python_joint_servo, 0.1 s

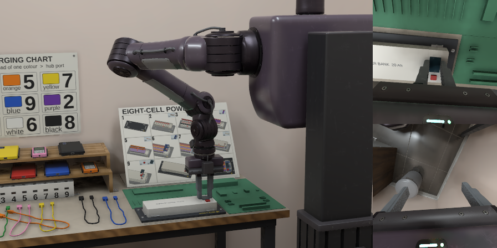R joints 29 5 13 87 -4 -116 54, 560 -332 173, 0 0 -100, 90 44 0, 110. L joints 89 46 -125 116 -57 -16 -24, 353 190 44, 1 0 -100, 0 -100 0, 22. Torso joints 798. Base. Camera -1245 680 576, 95 -26 -18, -26 -96 -1
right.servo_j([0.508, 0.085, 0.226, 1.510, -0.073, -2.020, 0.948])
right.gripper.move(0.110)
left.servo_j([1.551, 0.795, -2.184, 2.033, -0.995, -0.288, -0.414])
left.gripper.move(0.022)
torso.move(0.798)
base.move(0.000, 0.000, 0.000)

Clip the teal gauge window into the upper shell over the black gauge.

right.servo_j([0.504, 0.084, 0.228, 1.516, -0.074, -2.021, 0.947])
left.servo_j([1.556, 0.797, -2.180, 2.041, -1.003, -0.286, -0.408])
left.gripper.move(0.013)
